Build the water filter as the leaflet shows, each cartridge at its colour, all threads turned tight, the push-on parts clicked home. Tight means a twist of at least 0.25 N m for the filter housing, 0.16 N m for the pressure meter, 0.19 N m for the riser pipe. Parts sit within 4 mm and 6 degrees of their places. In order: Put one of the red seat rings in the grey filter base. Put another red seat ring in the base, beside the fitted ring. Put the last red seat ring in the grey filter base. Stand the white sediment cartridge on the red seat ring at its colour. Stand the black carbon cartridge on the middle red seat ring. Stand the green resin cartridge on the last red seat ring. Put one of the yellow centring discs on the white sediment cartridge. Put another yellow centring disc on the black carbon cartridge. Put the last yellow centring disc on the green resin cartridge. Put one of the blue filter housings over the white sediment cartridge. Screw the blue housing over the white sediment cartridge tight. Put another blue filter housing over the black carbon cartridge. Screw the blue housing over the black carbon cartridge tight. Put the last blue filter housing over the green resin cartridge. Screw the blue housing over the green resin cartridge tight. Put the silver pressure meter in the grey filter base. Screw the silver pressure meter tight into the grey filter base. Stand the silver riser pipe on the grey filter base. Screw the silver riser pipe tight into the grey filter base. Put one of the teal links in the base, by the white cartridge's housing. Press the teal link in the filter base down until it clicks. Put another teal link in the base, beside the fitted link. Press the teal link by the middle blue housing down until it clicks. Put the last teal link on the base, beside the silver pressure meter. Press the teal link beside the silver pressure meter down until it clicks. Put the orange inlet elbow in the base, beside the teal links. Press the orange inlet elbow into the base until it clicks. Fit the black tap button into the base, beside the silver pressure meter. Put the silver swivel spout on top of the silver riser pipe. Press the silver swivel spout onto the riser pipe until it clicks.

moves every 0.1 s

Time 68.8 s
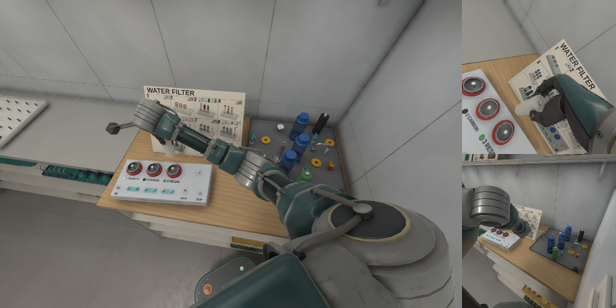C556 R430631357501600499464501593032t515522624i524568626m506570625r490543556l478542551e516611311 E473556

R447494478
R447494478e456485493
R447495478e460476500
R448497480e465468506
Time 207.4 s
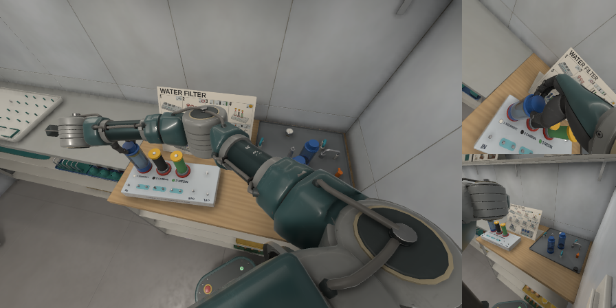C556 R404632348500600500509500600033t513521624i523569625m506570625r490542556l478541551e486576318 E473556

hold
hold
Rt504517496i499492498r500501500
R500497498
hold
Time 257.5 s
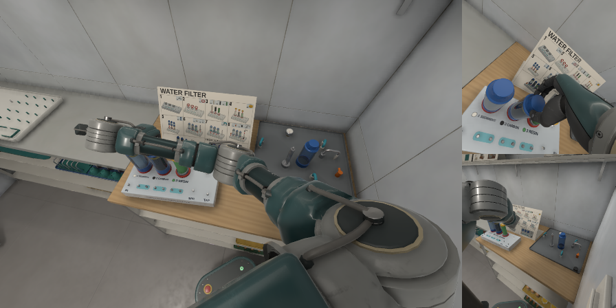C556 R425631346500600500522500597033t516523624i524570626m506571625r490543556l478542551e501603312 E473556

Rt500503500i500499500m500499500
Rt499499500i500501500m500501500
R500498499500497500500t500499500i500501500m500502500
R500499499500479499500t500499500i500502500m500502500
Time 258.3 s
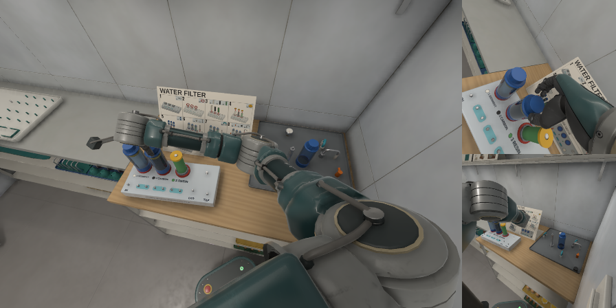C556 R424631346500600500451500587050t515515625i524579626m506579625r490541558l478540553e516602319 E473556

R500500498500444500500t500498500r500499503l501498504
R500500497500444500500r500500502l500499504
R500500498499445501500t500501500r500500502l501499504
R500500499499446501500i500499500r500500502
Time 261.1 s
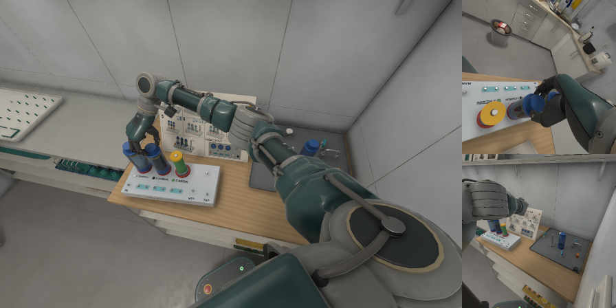C556 R425631346500600500425501433033t515523624i524570626m506571625r490540562l479539556e510585328 E473556

R499499500500554501500r500500497
R498499500500554501500r500500497l500500498
R498500500501553501500r500501497l500500498e527521492
R498499500501552501500
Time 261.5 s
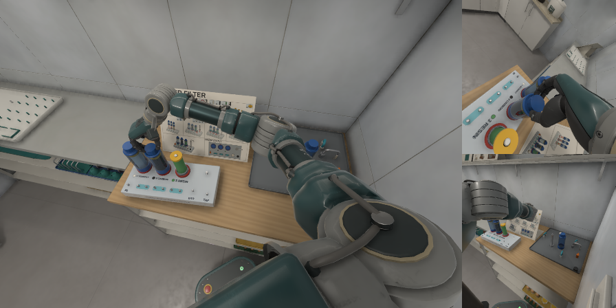C555 R424631346500600500400500501033t516522624i524570626m506571625r490540559l479540553e526593328 E473556

R498499500500553501500e504521488
R498499500501554501500m500493498r499501498l500501499
R499499500501555500500
R499499500501556500500
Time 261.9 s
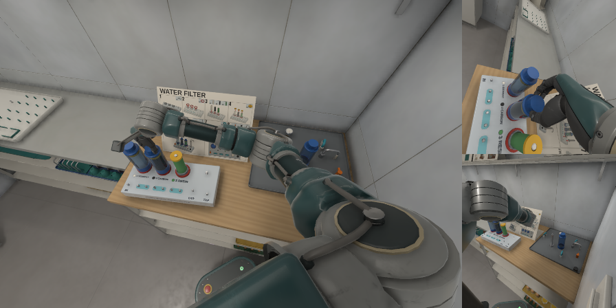C555 R424631346500600500420500561033t515521624i524569625m506570625r490541557l479541552e525600323 E473556

R499499500501556500500i499491498r500501499l500501499e465508487
R499499499501556500500
R500499499501555499500e453499485
R500499499500555499500
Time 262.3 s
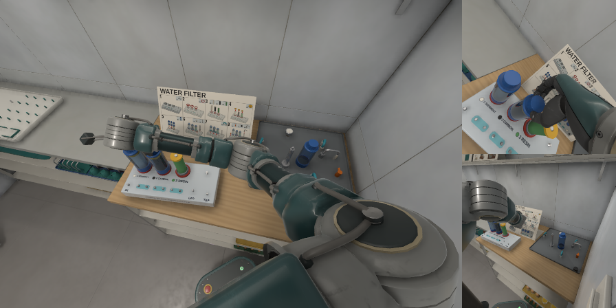C555 R424631346499600500494500600033t514521624i525568625m506570625r490542556l478542551e510603317 E473556

R500499498501542499500
R500499498501522499500
Rt505518496r500501500
hold
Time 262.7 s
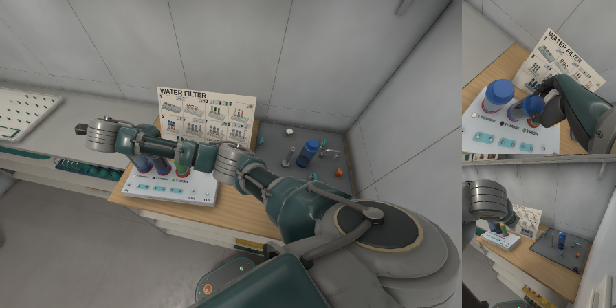C555 R425631346500600500522500597033t513522624i525568626m506571625r490543556l478542551e501603312 E473556

hold
Rt503513498i499494499m500495499
Rt500504500i500498500m500498500
Rt499499500i500501500m500501500
R500499499500497500500t500499500m500501500
R500499499500479500500t500498500i500502500m500502500
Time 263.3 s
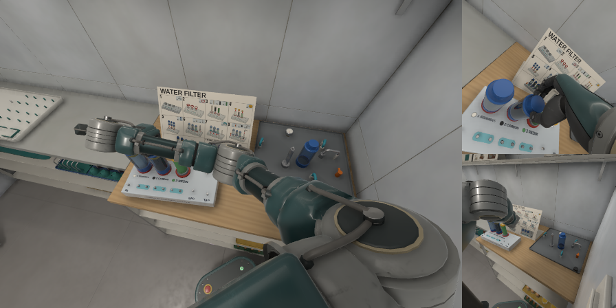C555 R425631346500600500521500598037t513520624i525570626m506572626r490543556l478542551e501603312 E473556

R500500499500460500500t500498500i500502500m500503500e537501517
R501500499500448499500t500494500i500508500m500506500r500499502l500499501
R501500499499445499500t501494500i499509500m500506500r500498503l500499503
R500500499499444500500t501496500r500497504
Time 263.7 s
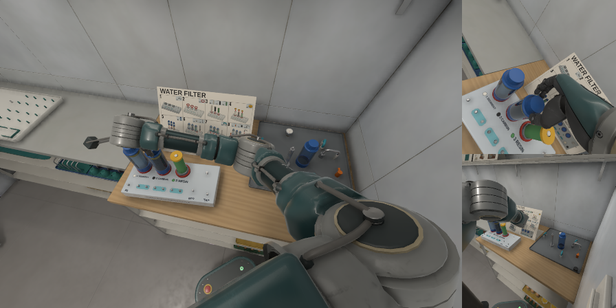C555 R424631346501600500469500595045t513516625i525575626m506577626r490542557l478541552e516602319 E473556

R499500499499445501500t501499500r500499506l501499505e538487517
R500499498500445501500
R500499498500445500500r500500504l500500503
R500499498499446500500i500499500l500500502
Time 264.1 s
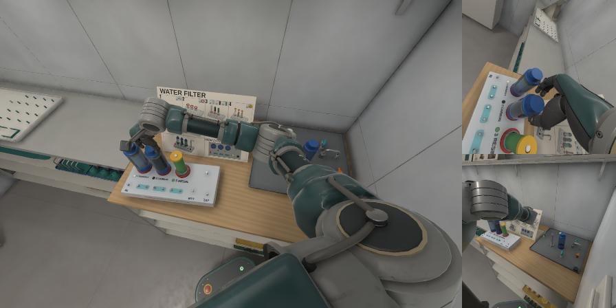C556 R424631346501600500408501538051t515514624i524580626m506579626r490541564l479540557e528596326 E473556

R500499499499447501500r500500502l500500502
R500499499499447501500
R500499499499447500500
R499499498499447500500l500499501
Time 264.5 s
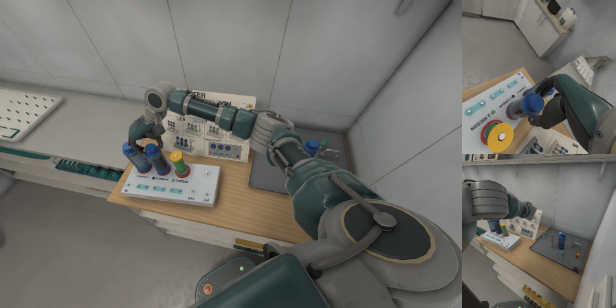C556 R425631346501600501406501467051t515514625i524579626m506579626r490540566l478540559e522590328 E473556

R500499498499446500500
R500499497499446500500
R501499497499447500500
R501499497500462500500l501500500
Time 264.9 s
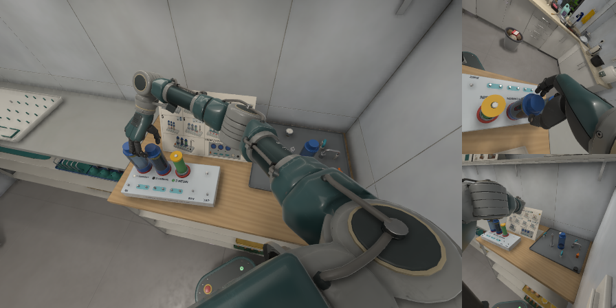C556 R425631346500600499452499412051t515514625i524579626m506579626r490540566l478539560e502581326 E473556

R501498498500481500500
hold
hold
R501500498
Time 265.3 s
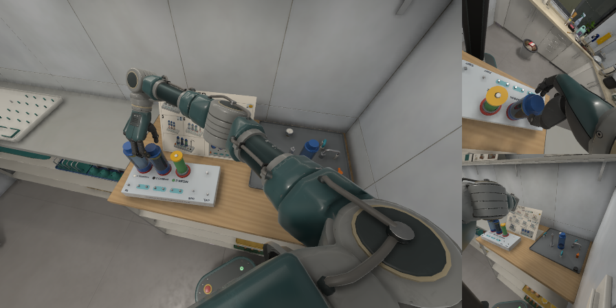C556 R425631346499600499468499405051t515514625i524579626m506579626r490540566l479539560e496577324 E473556

hold
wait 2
R500500498
R500501498
hold
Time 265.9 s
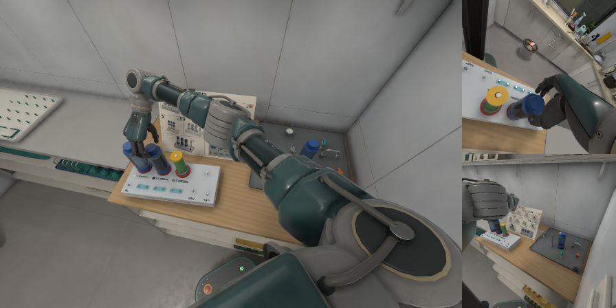C556 R425631346500600499468499405051t515514625i524579626m506579626r490540566l479539560e496577324 E473556

hold
hold
R500500497t500504500i500495500m500495500
R500501497t500510500i500489500m500490500
Rt500512500i500487500m500487500
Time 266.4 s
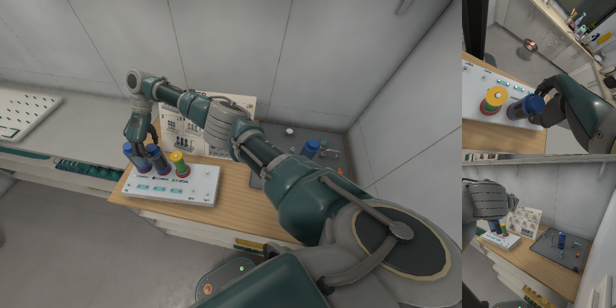C556 R425632346500600499467499405038t515520625i524572626m506573626r490540566l479539560e496578324 E473556

Rt500511500i500493500m500494500
Rt501502499i499496499m500498499
R501500498501504499500t501509498i499494498m500496498r500500499l500500498
R500500498501520499500t501515496i499491497m500492497r500500497l500500497
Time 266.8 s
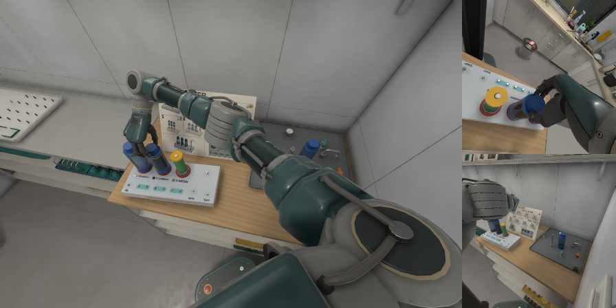C556 R425632345500600500466500406035t515521625i524570626m507571626r490540566l479539559e497578324 E473556

R500500499501537500500t502518496i499490497m499491497l501500497
R500500499500548501500t502519495i498490497m499491497r500500497l501501497e555525510
R499499499500553501500t502518496r500500497
R499499499500554501500i498489498l500500498
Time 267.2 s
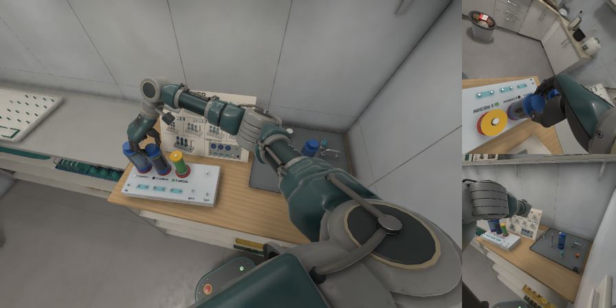C556 R425632345501600500419501441033t514522624i524569625m506570625r490540562l479540556e516587328 E473556

R498499500501554501500r500500497l500500498
R498499499501552501500e526521492
R499499499501552501500r500501497l500501498
R499499500500553501500e504522487
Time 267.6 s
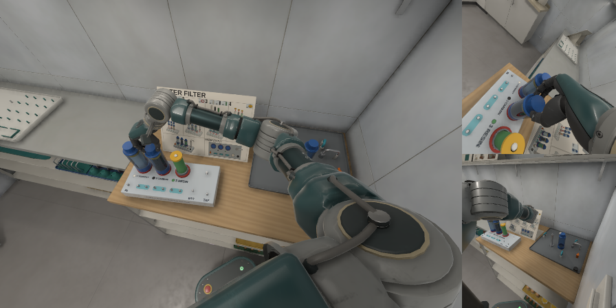C556 R424632345500600500402500518033t514522624i524569626m506570625r491541558l479540553e528595326 E473556

R499499500500554500500
R499499500501555500500r499501498l500501499
R499499499501556500500
R499498499501556500500e465507488
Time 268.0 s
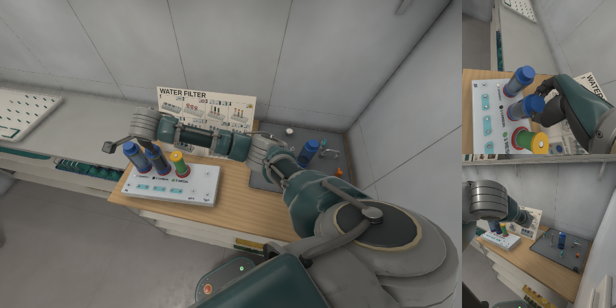C555 R424632346500600499434500575033t514521624i524569626m506570625r490542557l478541552e522602321 E473556

R499498499501555500500
R500498499501555499500e453499486
R500498498501555499500
R500498498501542499500
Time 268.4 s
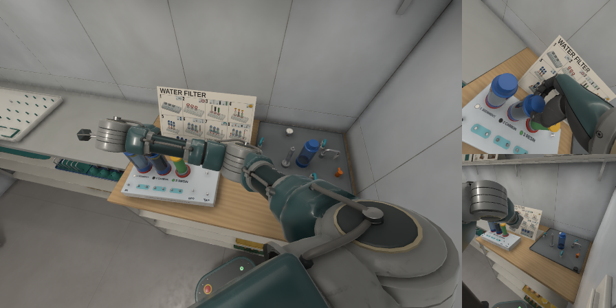C556 R425632346499600500512500599033t513521624i524568626m506570625r490542556l478541552e506603314 E473556

R500498497501522499500
Rt505518496r500501499l500501499
R500498498
hold
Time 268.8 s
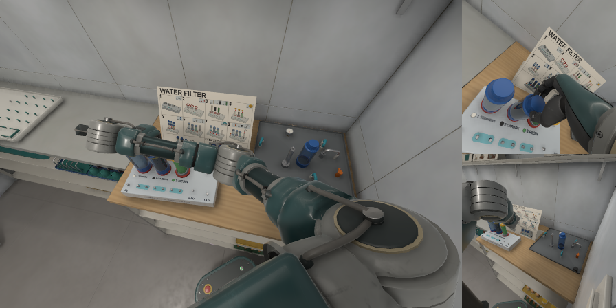C556 R425632346500600500523500597033t514521624i524569626m506570626r490543556l478542551e501603312 E473556

Rt502513497i499492498m500494498
Rt500504500i500498500m500498500
Rt500499500i500501500m500501500
Rt500499500i500501500m500501500
R499499498500495500500t500498500i500502500m500502500
R499499499499477500500t500498500i500502500m500502500
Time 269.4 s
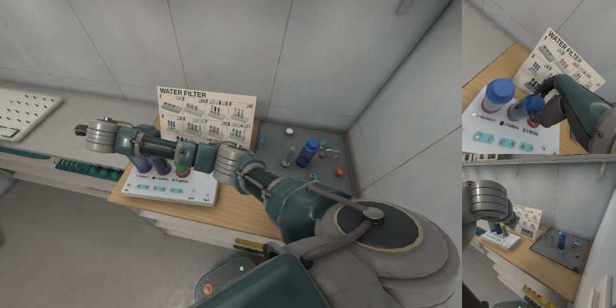C556 R425631346500600501521500598037t514520625i524571626m506572626r490543556l478542551e501603312 E473556

R500500499499458499500t500494500i499507499m500506499r500499502l500499502e538500518
R501501500500448499500t501494500i499509499m500508499r500497503l500499503
R501501500500445500500t501496500i500506499m500506499r500498506l500499504
R501500499499445500500m500502500r500499504l501498506
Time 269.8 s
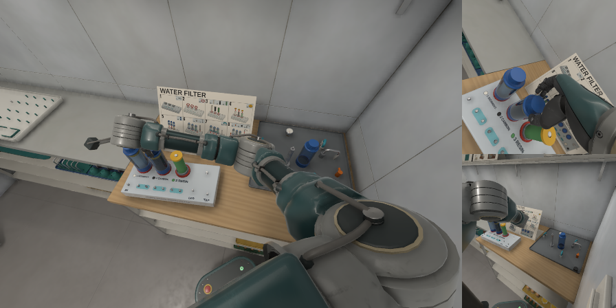C556 R424632346501600500458500591051t515514625i523580625m506580625r490540559l478541554e516602319 E473556

R500500498499445500500r500500503e538486517
R500500498500445501500r500500502l500499502
R500500499499445501500r500500502l500500502
R500499499499446501500t500501500r500500502
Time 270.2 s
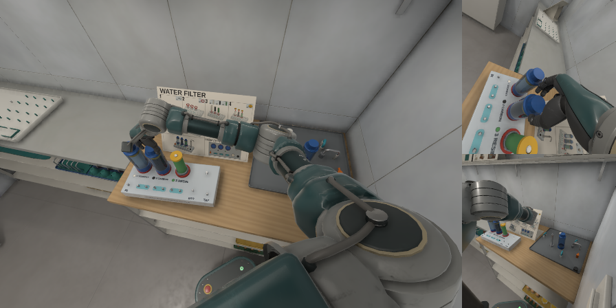C556 R424632345501600500407501537051t515514625i524579625m506580625r490540563l478540558e528596326 E473556

R500499499499447500500r500500502
R500500499499448500500r500500502
R500500499499448500500r500500502
R500499498499447501500
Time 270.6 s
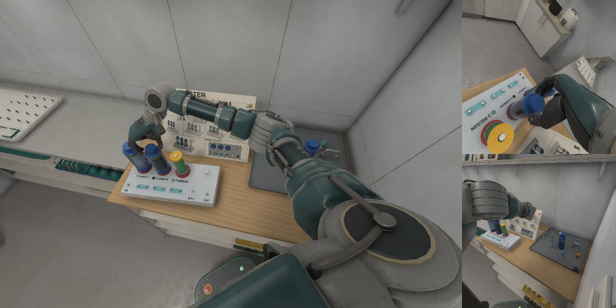C556 R424632345501600500403501474050t515514625i524580625m506580625r490540565l478540559e522590328 E473556

R501499497499445500500l501499500
R501499498500446500500
R501499498500448500500
R501499497500464500500
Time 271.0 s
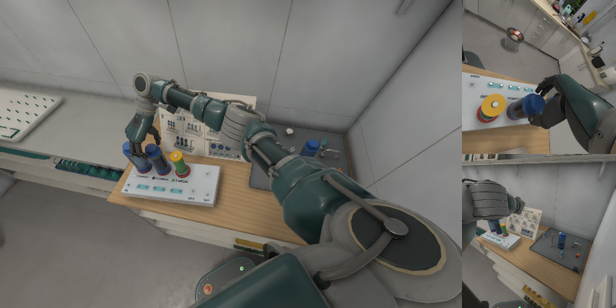C556 R425632345499600500453500411050t515514625i524580625m506580625r490540566l479539559e502581326 E473556

R501499497500483499500
hold
hold
hold
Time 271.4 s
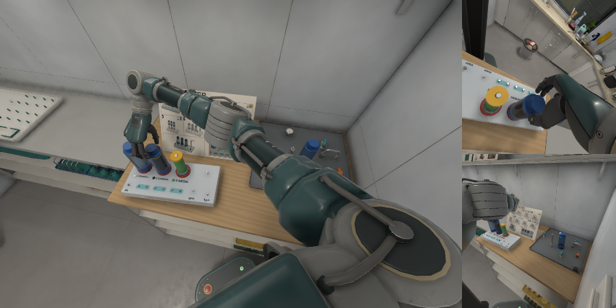C556 R425632345500600500467499406050t515514625i524580625m506580625r490540566l479539559e496578324 E473556

R501499499t500505500i500496500m500495500
Rt500510500i500490500m500490500
R501498499t500512500i500488500m500488500
R501499498t500501500i500498500m500499500
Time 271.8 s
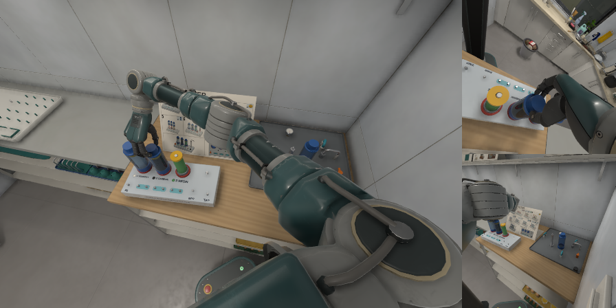C556 R426632346500600500467500406035t515522625i524571625m506572626r490540566l479539559e496578324 E473556

Rt501508498i499499499m500496498r500500499
Rt502521494i498493498m500490496r500500497l500500498
Rt503532489i498486496m500484494l501500497
R500499498500503500500i499486496r500500497
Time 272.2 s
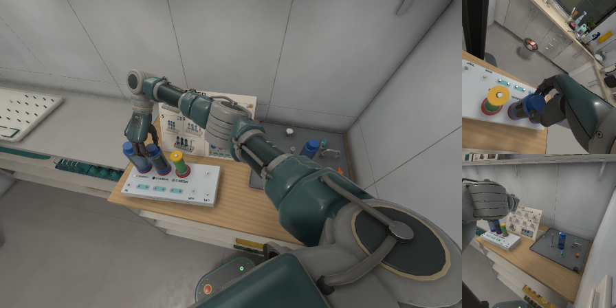C556 R426632346500600500467500406033t515524624i523571625m506573625r490540564l479539558e497578324 E473556

R499499498500516500500t502528490i499485496m500483494r500500497l501501497
R499499498500530500500t501521494i499489498m500486496r500500497
R499499498501539501500t501523493i498489498m499485496r500500497l500500498
R499499499501541501500t502522494i498490498m499486496r500501497l500500498e544520506
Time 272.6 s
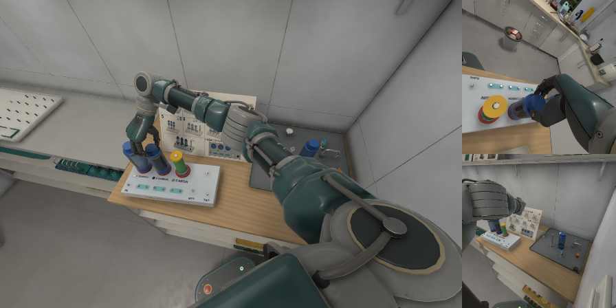C556 R425632346500600500437500422032t515524624i524570625m507572625r490540560l479540555e509585327 E473556

R498499499500541501500t502525492i498488497m499485495l500500498
R498499500500540500500t502528491i498486497m500483494r500501498l500501498
R498499500500534500500t502532488i498484496m499482493r500501498
R498499500501528500500t501529490i498486496m499484494l500501499e519504501
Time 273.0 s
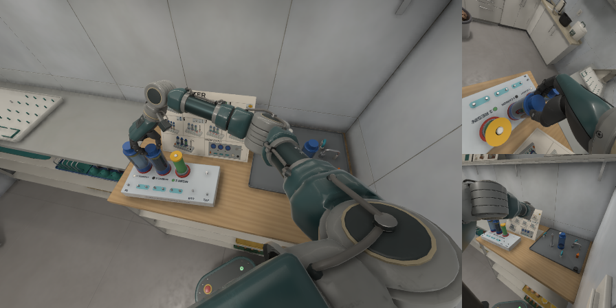C555 R425632345500600499407500465032t516524624i524570625m506572625r490541557l479540552e522591328 E473556

R498499500501524501500t502532488i498485495m499482493r499501499l500501499
R498499501501523501500i498485496r499501499
R498499502500523500500i498486496l500501499
R498499502501523500500t505533488r500502499
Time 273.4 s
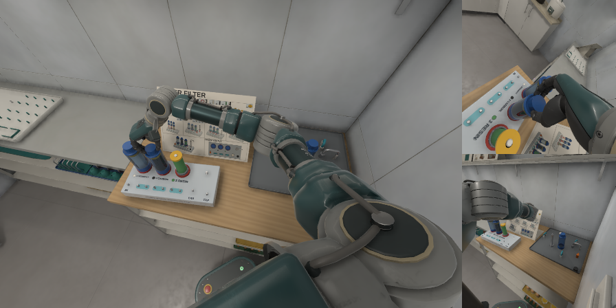C555 R425632345500600499400499492031t513523624i525568625m506571625r490542556l478541551e527592328 E473556

R499499502501523500500
R499499503501522500500t509534488i497489496
R499499504501518500500
R499499504501513500500t514533488i497489497
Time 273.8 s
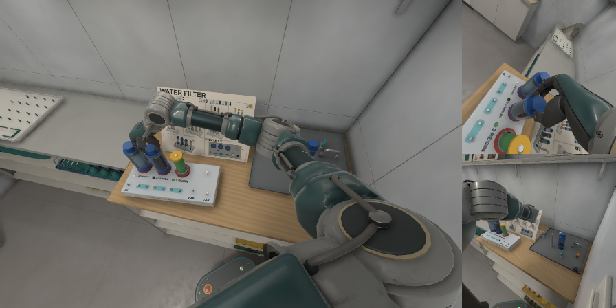C555 R424632345499600499403500523030t507524624i525566624m507572625r490543556l478542551e529594328 E473556

R500500499500498500500
Rt517534488
hold
hold
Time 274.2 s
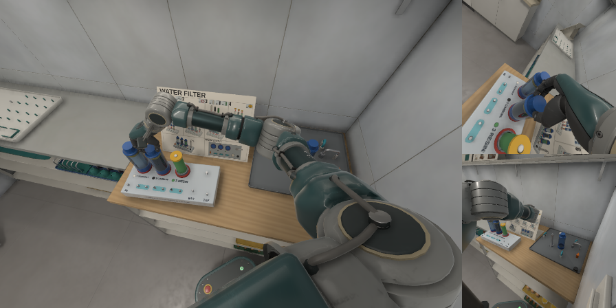C556 R425632344499600499402499520031t509524624i525567625m507572625r490543556l478542551e530594327 E473556

Rt517534488
R499500500t514526492i497491497m499486495
Rt505509499i499497500m500495499
Rt500499500i500501500m500501500
Rt500499500i500501500m500501500
R500499500t501499500i500502500m500502500
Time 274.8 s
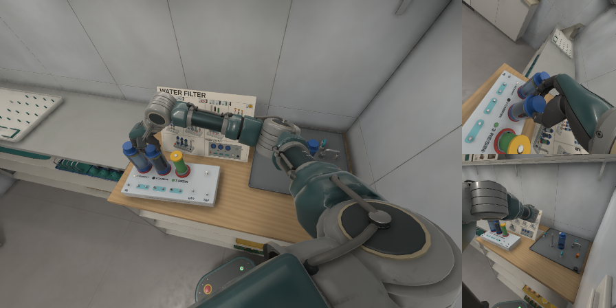C555 R424632345499600499402499520035t508521624i525568625m507573626r490543556l478542551e529594327 E473556

R500494499t501499500i500503500m500502500
R501488499t502494500i500506500m500505500r500499501l500499501
R504483500t504490500i499511500m500509500r500499502
R511481503t505493500i499509500m500506499r500498506l501498505
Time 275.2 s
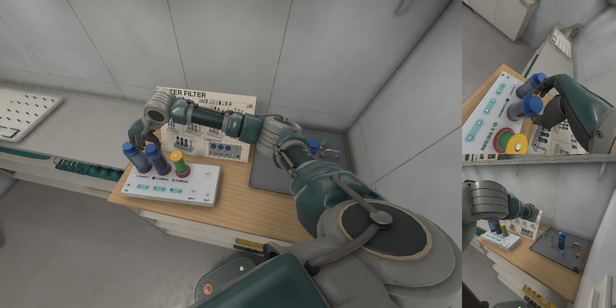C556 R425628345499600499402499521046t510516624i525575625m507578626r490542557l478541551e530593328 E473556

R524483510t504497500i499505500m500502499r500499504l501499504
R538486518m499499500r500499506l501499506
R548491522t501501500r500499505
R551496523l500499504
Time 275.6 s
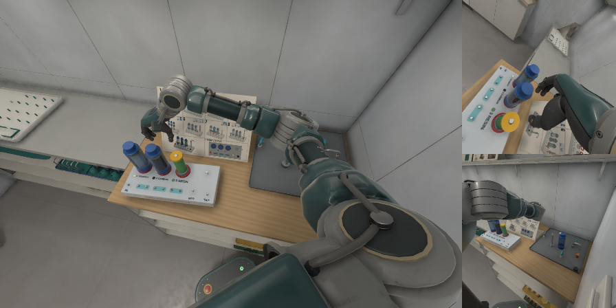C556 R436623351499600499402499521053t514513624i524580625m506581625r490541563l479539557e542590329 E473556

R552500524t501501500l500500502
R551501524r500500501
R552503524
R552504524e537490492
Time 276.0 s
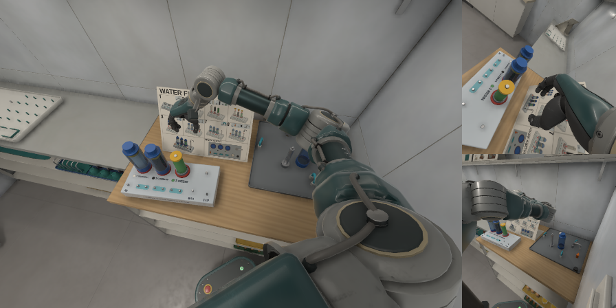C556 R456623361499600499402499521052t515513624i524580625m506580625r490540566l478539560e558588327 E473556

R552505524
R552505523
R553506520500495499500
R554506518500490499500
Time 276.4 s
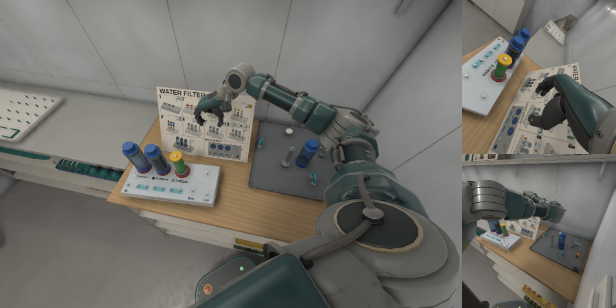C556 R480626372499600499402499519052t515513624i524580625m506580625r490540566l478539560e571584323 E473556

R554506514500483499500
R554506509500478499500
R553506505501474499500
R552506501501473499500
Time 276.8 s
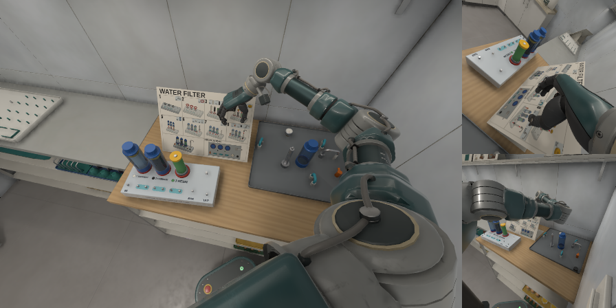C556 R502628377500600500400500491052t515513624i524580625m506580625r490540566l478539560e578582320 E473556

R553506497500474499500
R555506493500477499500
R557506489500485499500
R557505486500493500500
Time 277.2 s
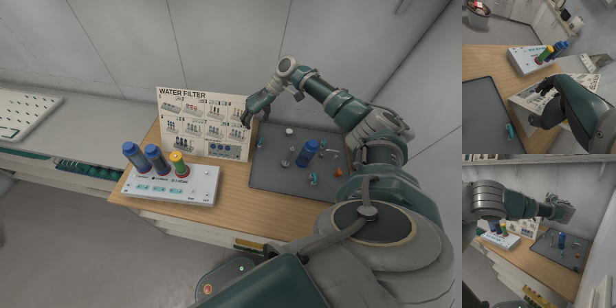C556 R521631377500600501407500463052t515513624i524580625m506580625r490540566l478539560e583579317 E473556

R557505484e530484481
R556505484
R555506484500500499500
R555506484
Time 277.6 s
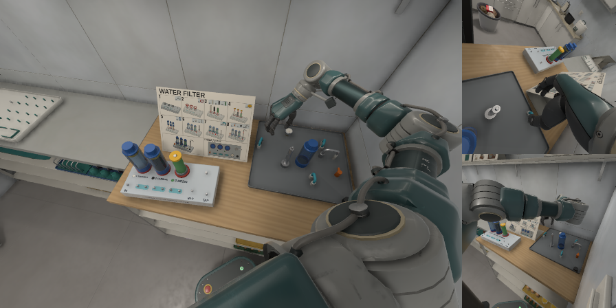C556 R544633371499600501408500460052t515513624i524580625m506580625r490540566l478539560e595572308 E473556

R555506485
R555506484
R553506484
R548506486
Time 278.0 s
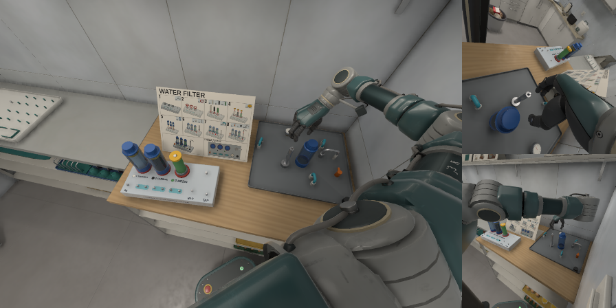C556 R569636365500600501408500460052t515513624i524580625m506580625r490540566l478539560e603564302 E473556

R535505489
R521504493
R509502496
hold
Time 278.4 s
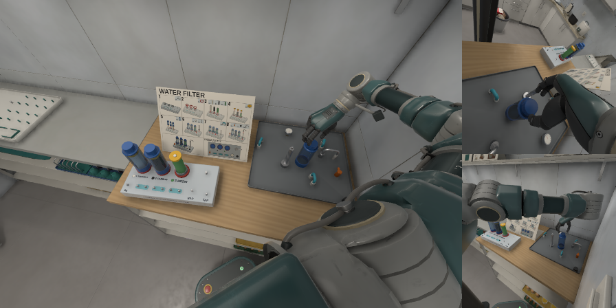C556 R579638363500600501408500460052t515513624i524580625m506580625r490540566l478539560e604562300 E473556

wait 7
R499499498
hold
hold
R500503499500499500500
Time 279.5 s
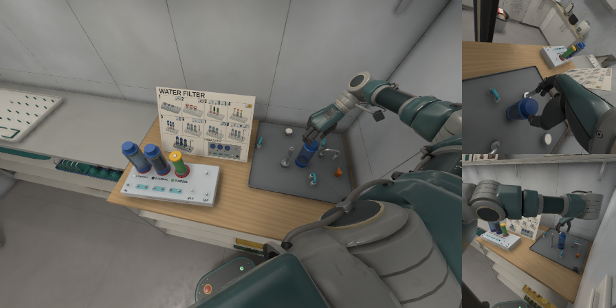C556 R579638363500600500408500460052t515513624i524580625m506580625r490540566l478539560e604562300 E473556

R502508499500498499500
R501512500
R500513499500499500500
R499513498
